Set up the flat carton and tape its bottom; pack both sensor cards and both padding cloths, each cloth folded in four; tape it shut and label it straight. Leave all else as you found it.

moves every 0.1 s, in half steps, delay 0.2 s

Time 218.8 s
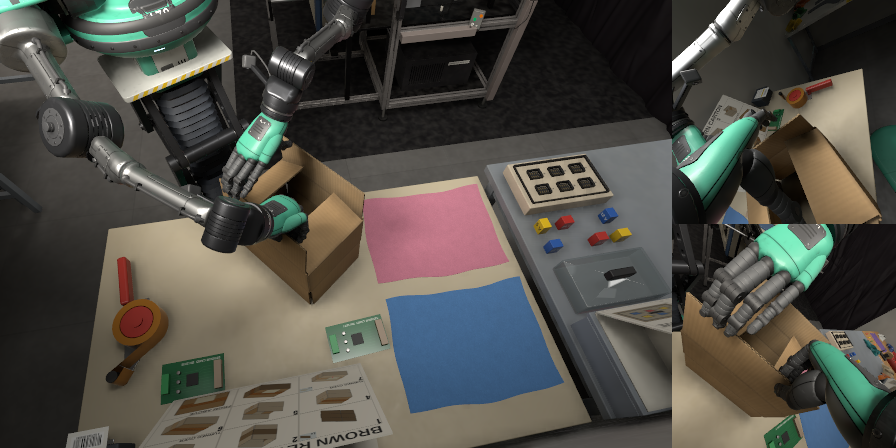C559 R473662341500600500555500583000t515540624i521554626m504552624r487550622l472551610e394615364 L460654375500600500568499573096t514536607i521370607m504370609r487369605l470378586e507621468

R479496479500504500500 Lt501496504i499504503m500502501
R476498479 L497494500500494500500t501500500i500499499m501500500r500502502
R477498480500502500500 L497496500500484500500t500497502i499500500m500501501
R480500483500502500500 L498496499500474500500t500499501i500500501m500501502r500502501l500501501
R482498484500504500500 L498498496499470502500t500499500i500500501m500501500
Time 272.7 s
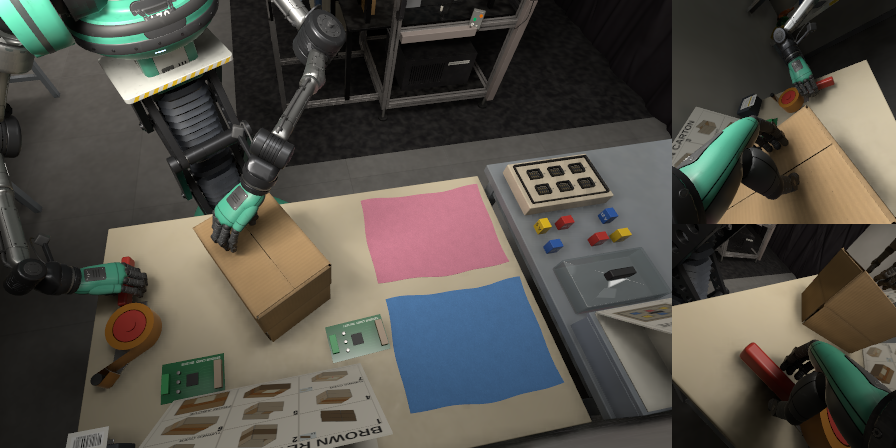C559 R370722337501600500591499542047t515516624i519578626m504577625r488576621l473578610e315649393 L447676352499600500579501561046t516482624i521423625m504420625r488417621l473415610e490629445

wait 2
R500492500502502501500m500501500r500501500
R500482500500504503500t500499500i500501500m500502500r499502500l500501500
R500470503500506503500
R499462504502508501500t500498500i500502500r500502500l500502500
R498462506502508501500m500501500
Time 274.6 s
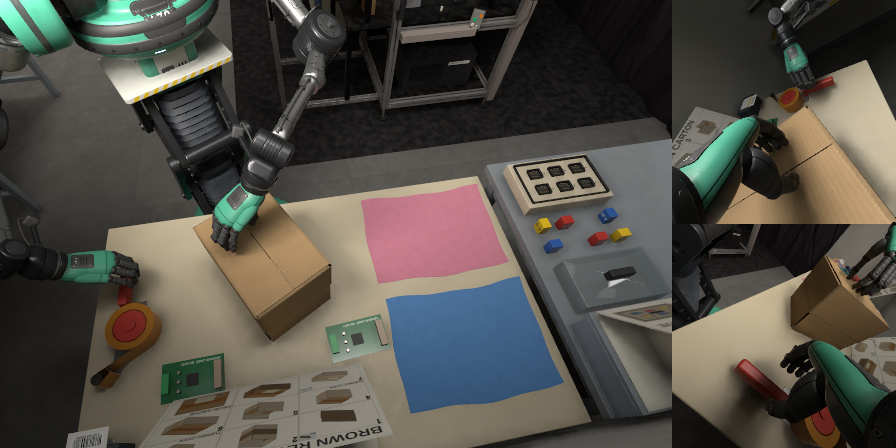C559 R370710338499600500594501533053t524516625i521586626m504583626r488581622l472582610e309646397 L447676352499600500579501561046t516482624i521423625m504420625r488417621l473415610e490629445

Rt503564455i503530481m500547480r496548478l490531482
Rt486542469i502512490r497528482l492525481
Rt489517488i501505495m500512489r498514487l497509492
Rt494504499i500495503m500502497l499503497
Rt500499501i498473512m501483509r501493505l501497503
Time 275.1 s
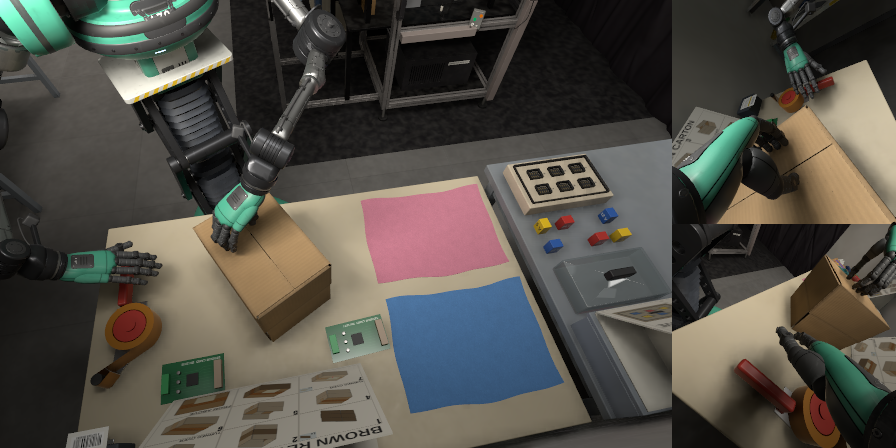C559 R370710338499600500594501534028t562600575i526639601m504647608r483639603l461619589e309646397 L447676352499600500579501561046t516482624i521423625m504420625r488417621l473415610e490629445

Rt502497503i497451510m501455514r503467515l503483509
Rt502496503i498454500m501446504r504451510l506463509
Rt504496503i499469492m500457495r503455500l506457500
Rt503498501m500478493r502468492
Rt502498501m500491497l501487495
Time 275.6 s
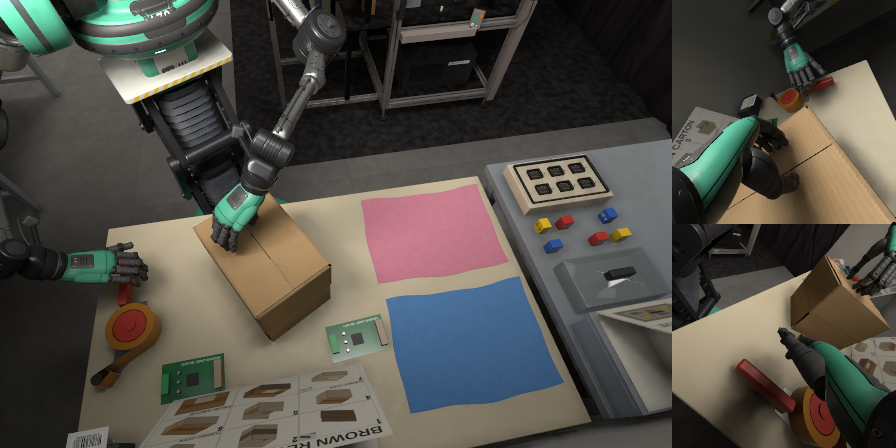C559 R370710338499600500594501534000t562598578i524589609m505598617r486601613l466591599e309646397 L447676352499600500579501561046t516482624i521423625m504420625r488417621l473415610e490629445

Rl500495497
R501500498m500499499r500498500
R504492493l500498498
R506482487
R507476482
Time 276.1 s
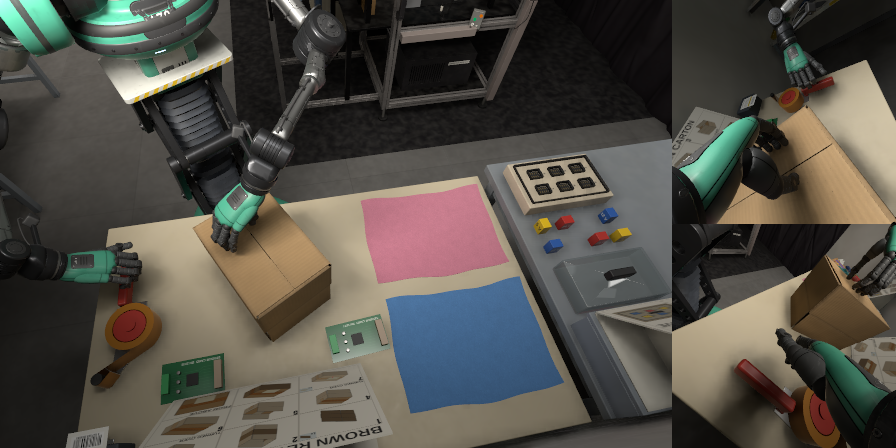C559 R370709338499600500594501534000t564596580i523581605m505584611r487578606l468569592e309646397 L447676352499600500579501561046t516482624i521423625m504420625r488417621l473415610e490629445

R507476482
R507476482
R509478484
R506486490
hold
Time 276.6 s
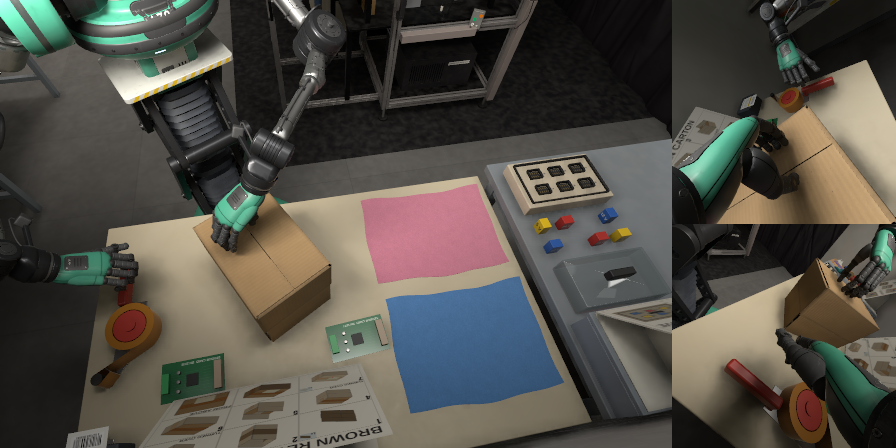C559 R371703335499600500594501534000t564596580i523581605m505584611r487578606l468568591e309645394 L447676352499600500579501561046t516482624i521423625m504420625r488417621l473415610e490629445

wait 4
Rt510490505i500506504m500502501r500501500
Rt519459521i499521508m500513503r500508503l500503503
Rt505423534i498534506m499528502r500521506l501519509
Rt468400531i498537499m499537498r500534505l502540505
Rt435408508m499527496r501537498l502546493
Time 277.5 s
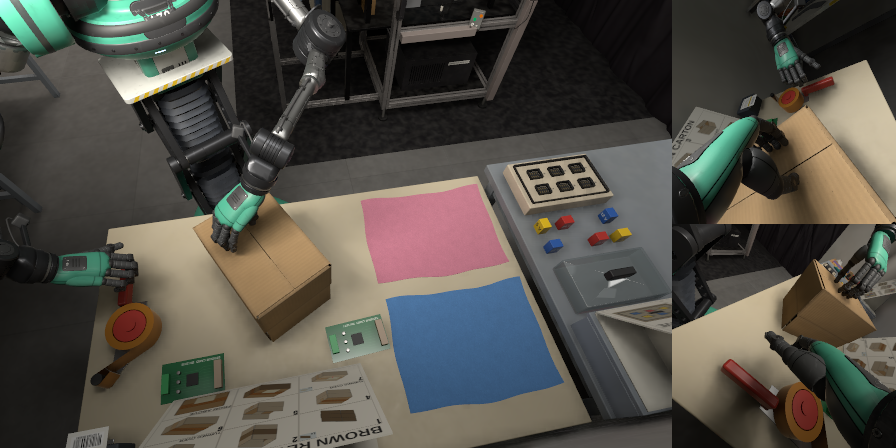C559 R372702334499600500594501534006t579573593i523595612m505592613r487583608l468571593e309644392 L447676352499600500579501561046t516482624i521423625m504420625r488417621l473415610e490629445

Rt447442493i499514495m500519494r501530492l501535484
Rt470472487i500506497r500517493l500517486
Rt490490493r500508496
Rt499496497
Rt502498498
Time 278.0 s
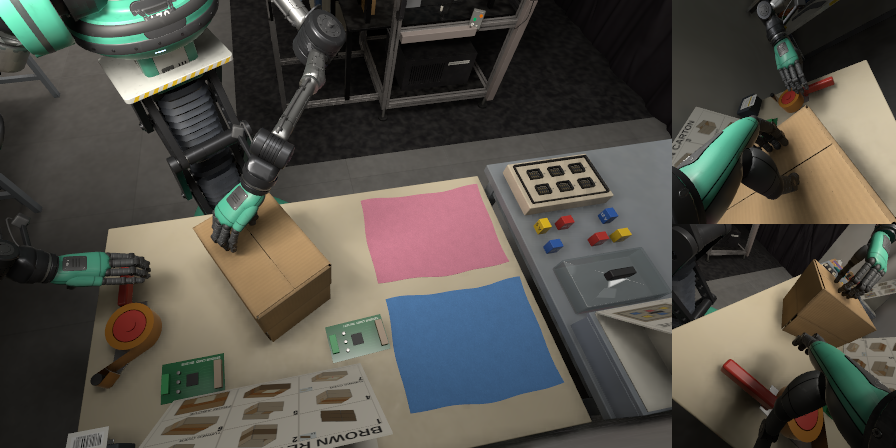C559 R372702334499600500594501534096t518466608i521629607m504630608r488629605l469623585e309644392 L447676352499600500579501561046t516482624i521423625m504420625r488417621l473415610e490629445

Rt497500499
R502500494502502501500t497501500m500500501
R509500484502508504500t497501500
R516500472499516507500t500501500r500499501l500501499
R524500463498522511500i500499501m500499500
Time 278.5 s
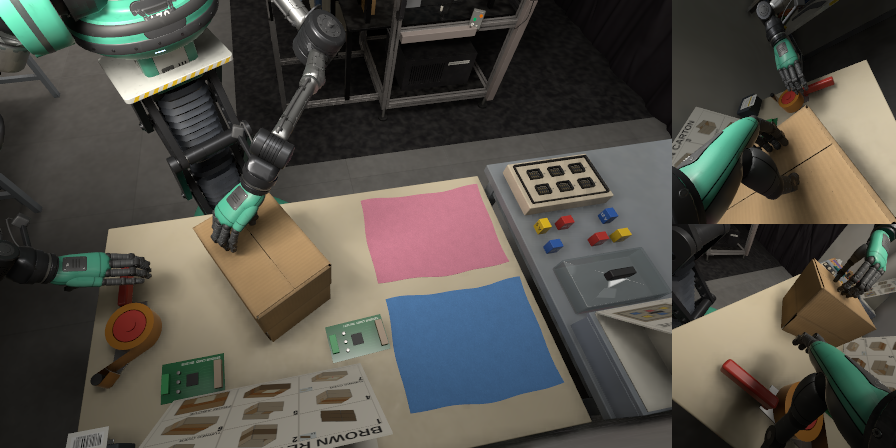C559 R372702333498600501595501532096t515464607i521629607m504630608r488631605l470623586e310644392 L447676352499600500579501561046t516482624i521423625m504420625r488417621l473415610e490629445

R525502459497526513500i500500501m500499500r500498501
R524502457497528513500t500504503i500498502m500498501r500499501
R523502462498528514500t500501501i499500500m499500500r500498501l500499501
R520502465498528514500t500504503i500497502m500498501r500499501
R517502465497530513500t500499500i500499501m500499501l500499501
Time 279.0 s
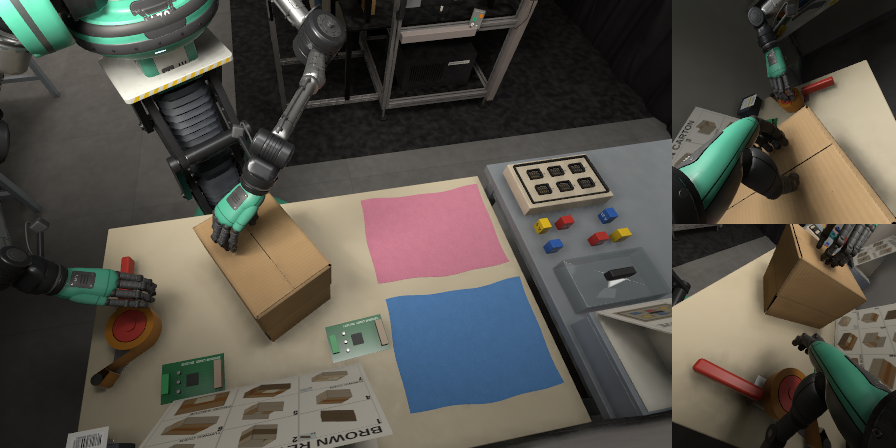C559 R377702324488599501599512512096t515466608i521628608m504629609r488629606l470624585e314645387 L447676352499600500579501561046t516482624i521423625m504420625r488417621l473415610e490629445

R515502468497530513500t500501501i500498501r500499501
R512506471498524511500t500507504i500496502m500498501r500499501l501499501
R507516474499514507500t500500501i500500501m500501500
R504528477499508504500t500504503i500498502m500499501
R504538483t500496499i500501500m500500501l500501499
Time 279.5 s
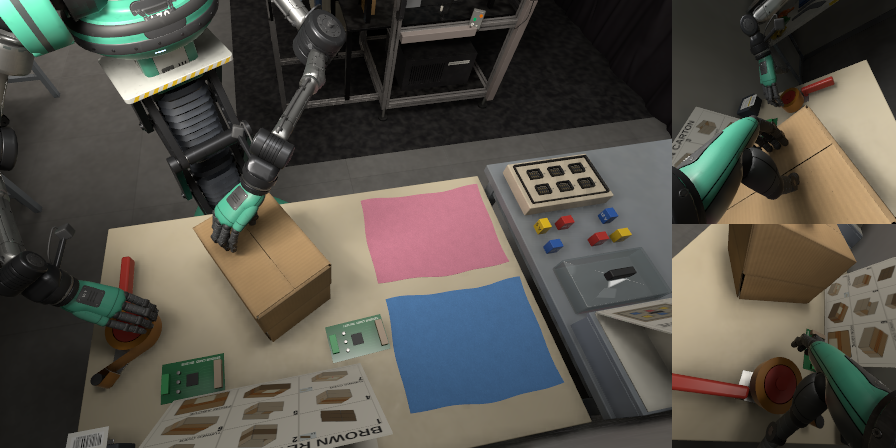C559 R380703316477597504596524488096t515470611i521625610m504627610r488627607l470622587e320646382 L447676352499600500579501561046t516482624i521423625m504420625r488417621l473415610e490629445

R505540485t499500500i500499501r500499501l500500501
R504534490t500497498i500501499m500499501
R502524494t500499499
R501512496
hold
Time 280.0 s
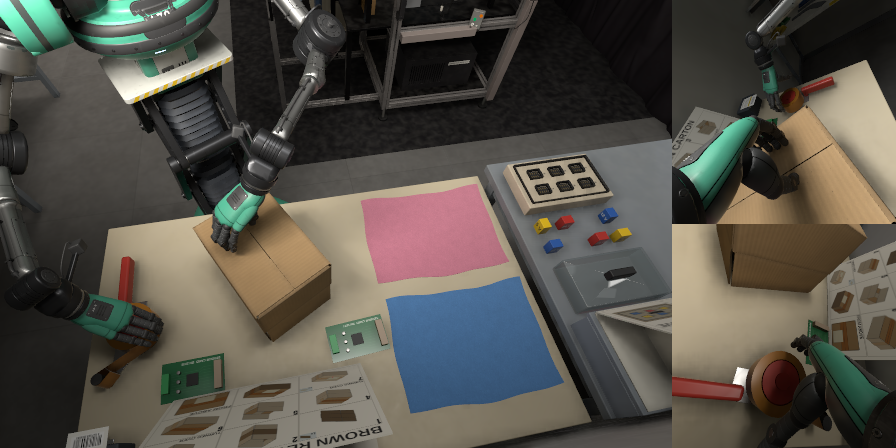C559 R381712313476597504596525486096t515469611i521625611m504627612r488626608l471621588e325647380 L447676352499600500579501561046t516482624i521423625m504420625r488417621l473415610e490629445

Ri500500501
hold
R501502498i501500500
R501508498t500500501i500499501m500499501
R501514498t500501500i500497501m500499500r500498502l500499500
R500520497t500505503i500495503m500498501
R500522497t500503502i500497502m500497502r500497502l500499501
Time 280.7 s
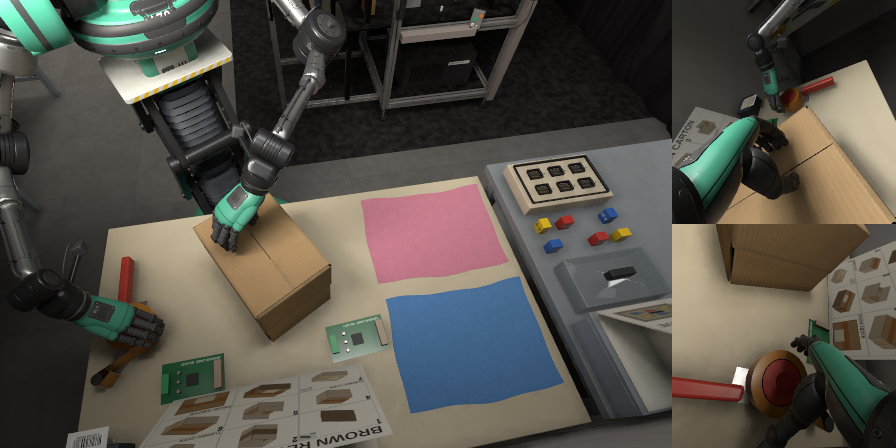C559 R381713312476597504596525486096t515468611i521626611m504626612r488626609l471620589e326648380 L447676352499600500579501561046t516482624i521423625m504420625r488417621l473415610e490629445

R501524498t500505504i500497502m500498501l500501499
R503524497t500497499i500501500m500500501l500501499
R503522497t500501500i500499500m500500501r500499501
R503516497498500499500t500507503i500496502m500497501
R501512498t500502501i500499501m500498502
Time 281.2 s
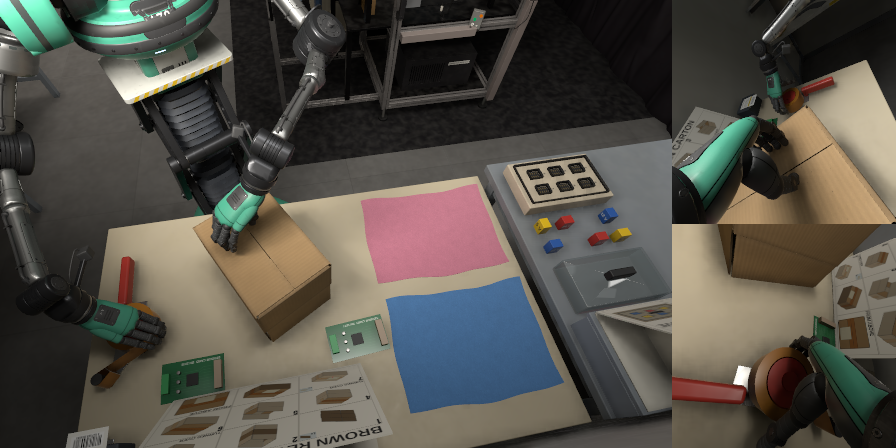C559 R381719312476597504596525486096t515473614i521621614m504623614r488623611l472618592e328649380 L447676352499600500579501561046t516482624i521423625m504420625r488417621l473415610e490629445

R501510498t500505503i500498502m500498501
Rt500514506i500492504m500495502
R501502498t500497498i500501499m500500501
Ri500504498m500501500
hold
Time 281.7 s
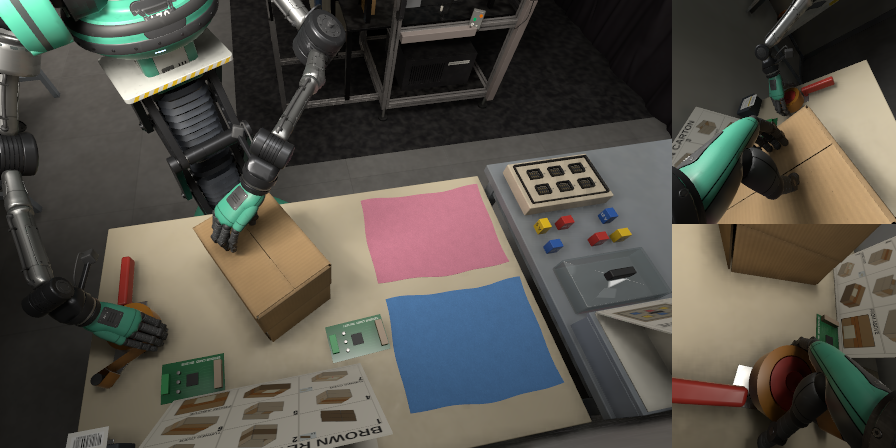C559 R381722312476597503596524486096t515479618i521617617m504620616r488622612l472618592e329650381 L447676352499600500579501561046t516482624i521423625m504420625r488417621l473415610e490629445

Rt500500501i500498502m500496503r499496503l500495504
Rt500505503i500495503r499495504l500495505
Ri500495504m500495504r500495504l500495504
Ri500496503m500495503r500495503l500494504
Ri500501499m500495503r500494503l500496503
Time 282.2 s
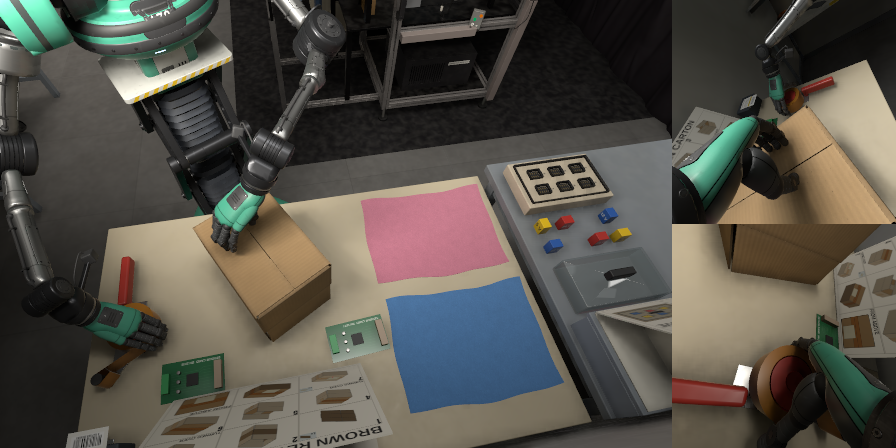C559 R381722312476597503596524486096t515476616i521618617m504618619r487619614l472612596e329650381 L447676352499600500579501561046t516482624i521423625m504420625r488417621l473415610e490629445

Rt500501501m500494503r500494503l500495504
Rt500502502m500495503r500495503l500496503
Rt500503502m500499500r500496503l500495503
Rt500503502i500501500r500496502l500496502
Rt500506503m500501499r500495502
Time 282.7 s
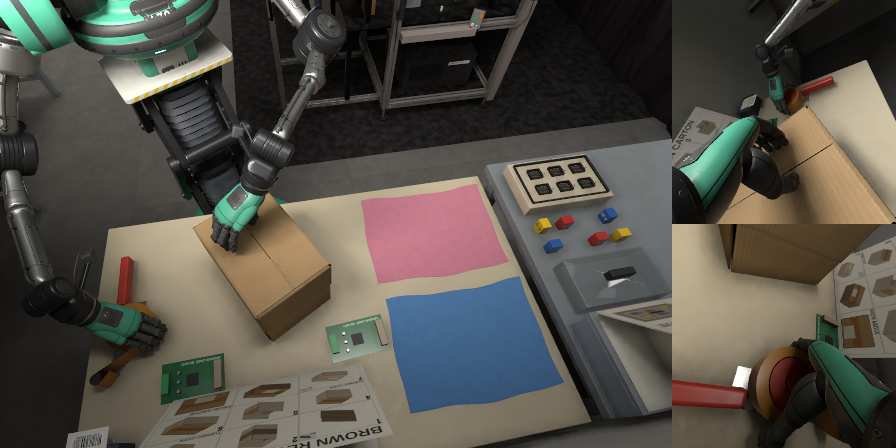C559 R381722312476597503596524486096t515480619i521617617m504612623r487611619l472606601e329650381 L447676352499600500579501561046t516482624i521423625m504420625r488417621l473415610e490629445

Ri500501500r500495501l500500501
Rt500505502r500499500l500501500
Rt500511503i500494503m500497501r500503499l500505497
Rt500527504i499486505m500492501
Rt501542502i499479506m500487502r500496501
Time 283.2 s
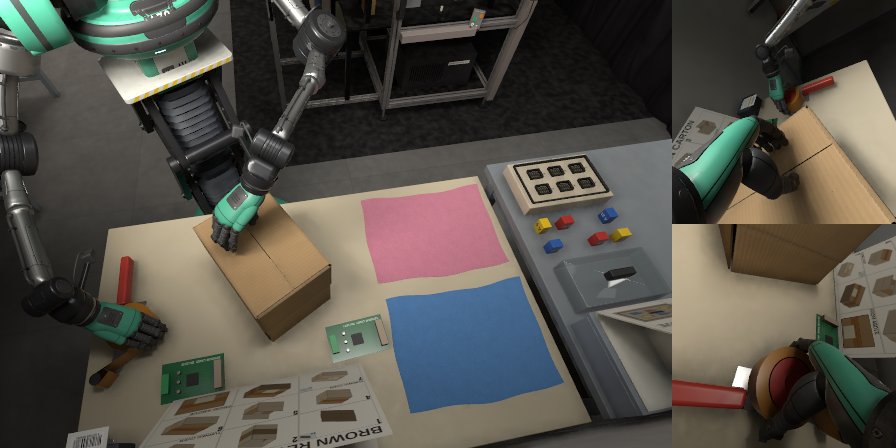C559 R381722312476597503596524486096t515484621i521619617m504612622r487607621l472602603e329650381 L447676352499600500579501561046t516482624i521423625m504420625r488417621l473415610e490629445

Rm500485502
Ri499483504m501483502r501494502
Rr501494502
Rt499534501
Rr501497501
hold
R501500498
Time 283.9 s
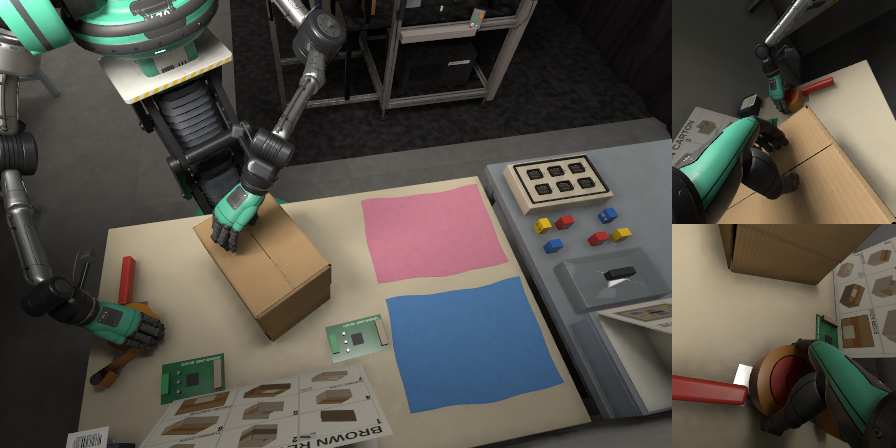C559 R381722312476597503596524486096t516493623i521612619m504613622r487609621l472606601e329650381 L447676352499600500579501561046t516482624i521423625m504420625r488417621l473415610e490629445

R501490498
R501478498t498534501m501481503r501495501
R503464497
R503454497 L505520504
R504452498t497533501m501480503r502492502
R506454500
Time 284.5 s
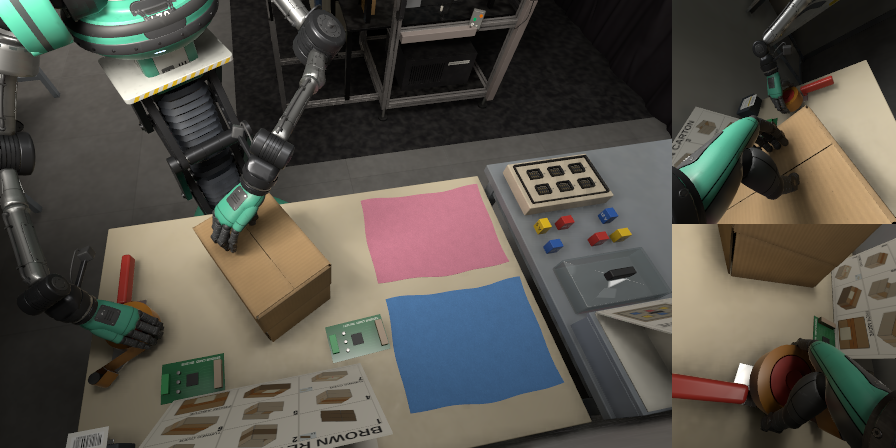C559 R381718312476597503596524486096t516494624i521613618m504614622r487610620l472606601e327649381 L447676352499600500579501561046t516482624i521423625m505420625r488417621l473415610e490629445

R507456498
R510456498
R511456499
R510458501
R510460501
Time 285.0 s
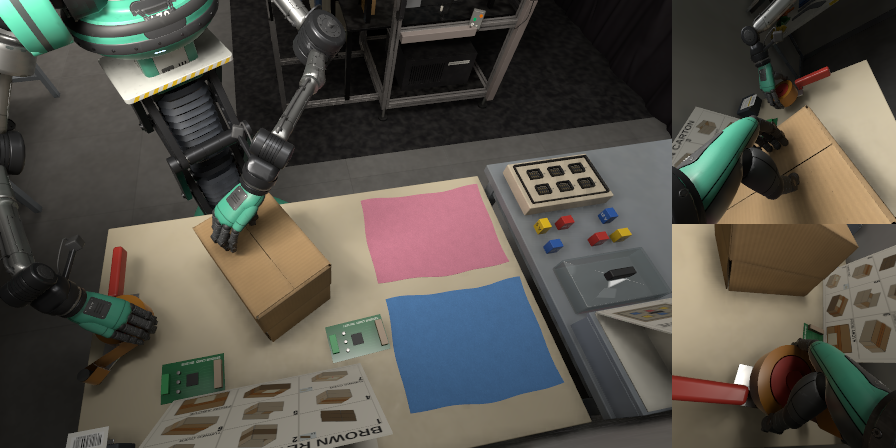C559 R382706312476597503596524486096t515493623i521613619m504614622r487610620l472606601e324646380 L447676352499600500579501561046t516482624i521423625m504420625r488417621l473415610e490629445

R510468501
R508476499
R506484500
R504492498
hold
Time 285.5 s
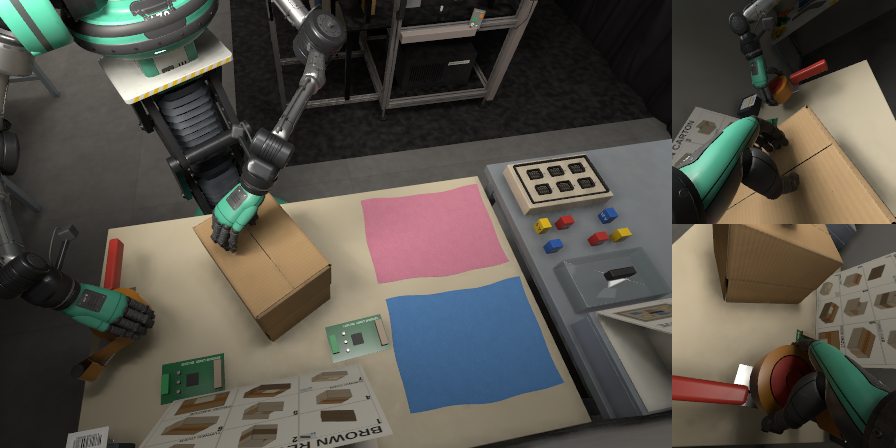C559 R384698313476597503596524486096t515493623i521613619m504614622r487610620l472606601e323645378 L447676352499600500579501561046t516482624i521423625m504420625r488417621l473415610e490629445

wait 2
L506518502
R501496498
Rt498532501m502479503r502491502e501510498 Le502512501
Re498518496 Le504518501
Re497524495 Le507524501
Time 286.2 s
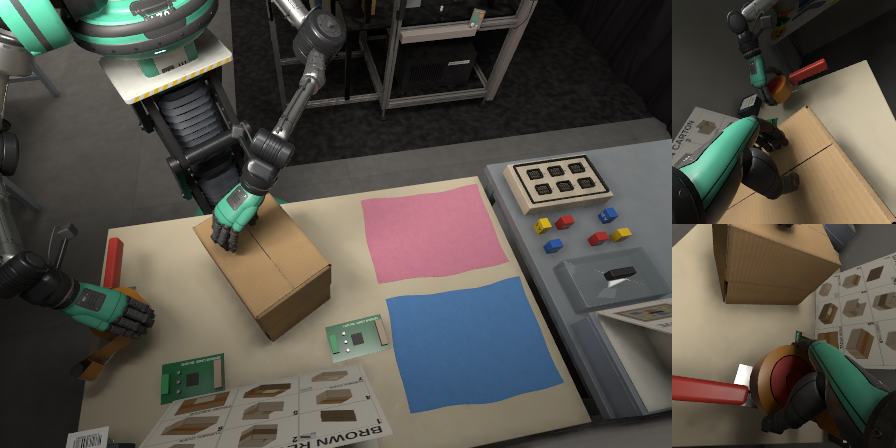C559 R385697313476597503596524486096t515493623i521613619m504614622r487610620l472606601e324645378 L447676352499600500579501561046t516482624i521423625m504420625r488417621l473415610e490629445

Re494524492 L506516502e508526499
Re494526492 Le508528499
R501494498e495530490 Le510532498
Re494532489 Le511532496
Re495534488 Le511534496
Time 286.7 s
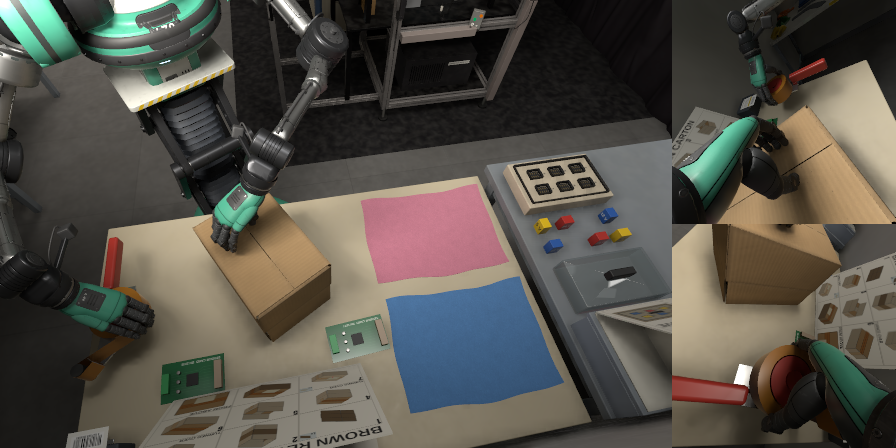C559 R385697313476597503596524486096t515493623i522613619m504614622r487609620l472606601e323650377 L447676352499600500579501561046t516482624i521423625m505420625r488417621l473415610e492634444

Re495532488 L504516501e511534496
Re496532486 Le510534495
R501498498e498532487 Le511534494
Re498532487 Le511534494
Re499530486 Le511534494
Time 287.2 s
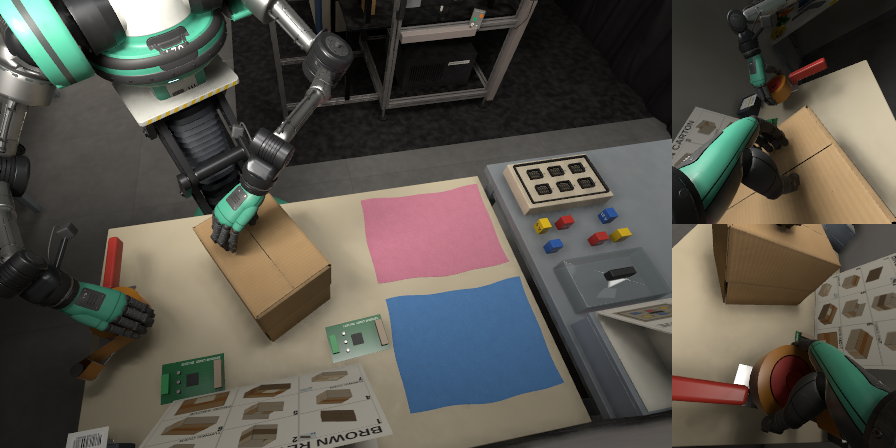C559 R385696313476597503596524486096t515493623i522613619m504614622r487609620l472606601e321659374 L447676352499600500579501561046t516482624i521423625m505420625r488417621l473415610e495641443

Re501528487 Le510530495
Re501522490 L504518501e508526497
R501500498e499516492 Le505520497
Re500512494
hold
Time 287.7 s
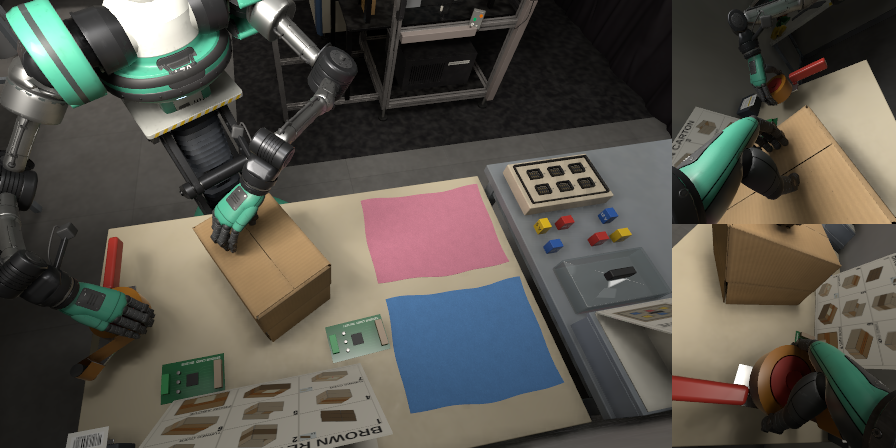C559 R385697312476597503596524486096t515493623i522613619m504614622r487609620l472606601e321667371 L447676352499600500579501561046t516482624i521423625m505420625r488417621l473415610e498648440

hold
hold
hold
L504520501
R500500503 L503520503 B501500500
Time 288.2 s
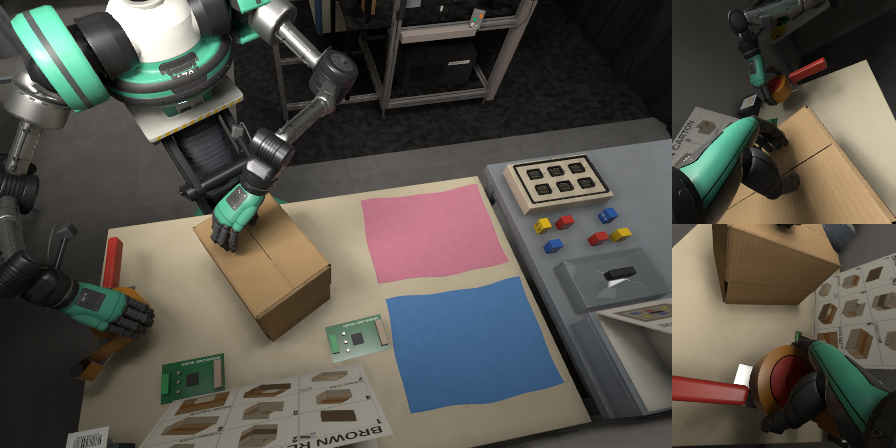C559 R385697312476597503596524486096t515493623i522613619m504614622r487609620l472606601e321668371 L447676352499600500579501561046t516482624i521422625m505420625r488417621l473415610e498649440

R496500507 L501520508 B504500500
R494500510t498531501i497483505m501478503 L495520515 B508500500
R491500513 L493520518 B511500500
R488500516 L489520519 B512500500
R486500519 L489520522 B513500500
R483498520 L487518524 B514500500
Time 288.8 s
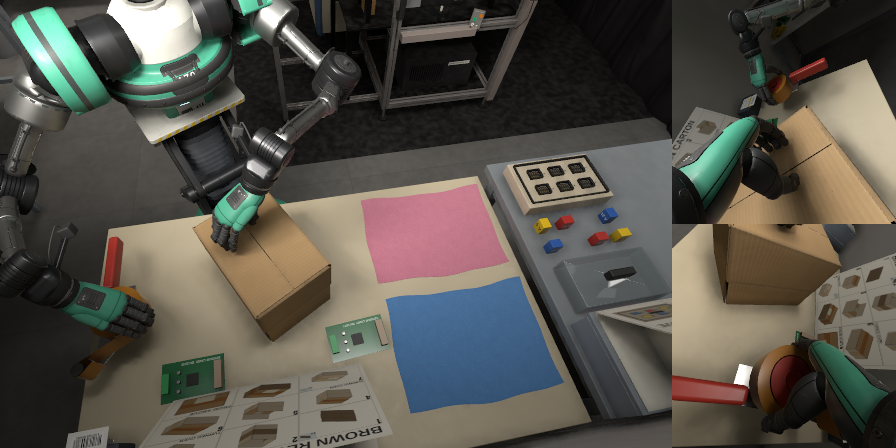C559 R385697313476597503596524486096t515493623i521613619m504613622r487609620l472606601e320669370 L447676352499600500579501561047t516482624i521422625m504419625r488417621l473415610e501650439

R486498517 L490518521 B513500500
R491500513 L493518515 B510500500
R494500510 L496518510 B507500500
L501518508
hold
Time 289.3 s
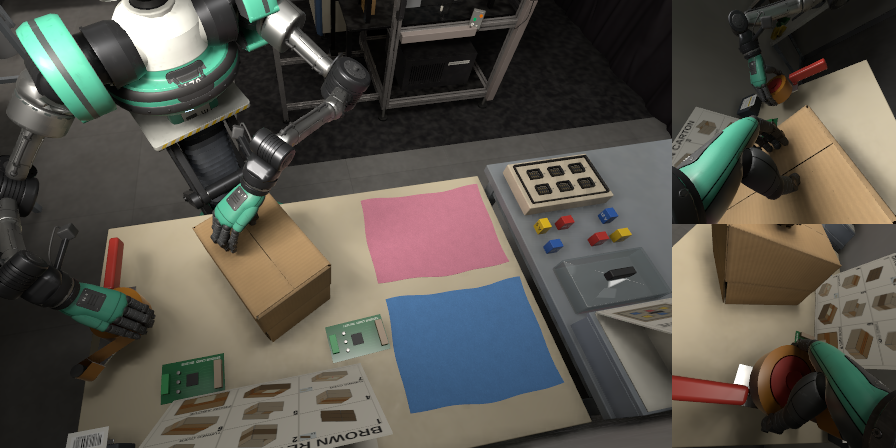C559 R385697312476597503596524486096t515493623i521613619m504613622r487609620l472606601e320669370 L447676352499600500579501561047t517483624i522422625m505419625r488417621l473415610e506651436

hold
Rt497530501m502478503r502490503
hold
L504520501
Rr502493502
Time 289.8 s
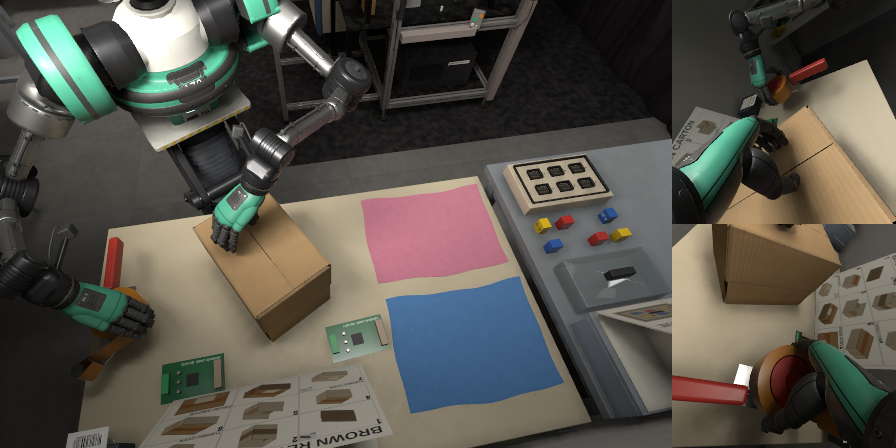C559 R385697312476597503596524486096t515493623i521613619m504613622r487609621l472606601e320669370 L447676352499600500579501561047t516483624i521422625m504419625r488417621l473415610e506651436

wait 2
R503488497507502498500
R505478497514506493500
R510466495520510489500
R511460494525512487500
R515456492529512485500
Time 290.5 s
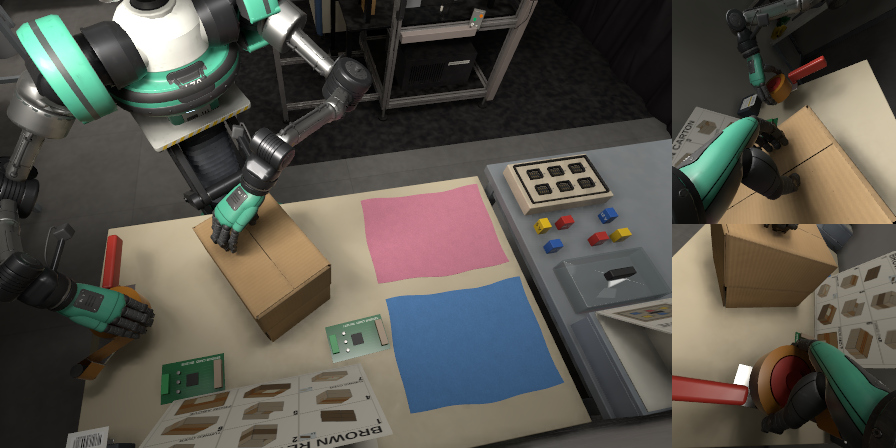C559 R385695312478597508596523485096t515493623i521613619m504613623r487609621l472606601e321669368 L447676352499600500579501561047t516483624i521422625m504419625r488417621l473415610e506651436

R516458490530512487500e516484472
R519460490530514487500e509476471
R520460489527514487500e510478474
R522462487527514487500e511482475
R525462487529514485500e510480477
